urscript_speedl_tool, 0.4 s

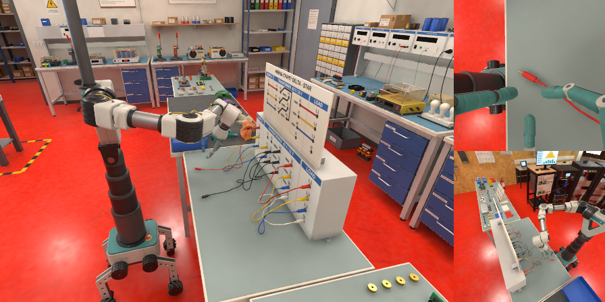R -117 694 1255, -46 87 19, 80 50 -33, 35, tips 0 -24 200, 21 12 200, -21 12 200. Base. Camera 1619, -1 48 88, 100 1 0

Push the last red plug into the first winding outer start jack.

speedl(in_tool([0.000, -0.009, 0.067, 0.11, -0.05, -0.09]), a=5)
rq_move(248)
set_thumb([0.000, 0.037, -0.011])
set_index([-0.043, -0.026, -0.016])
set_middle([0.047, -0.029, -0.017])
set_base([0.000, 0.000, 0.000])
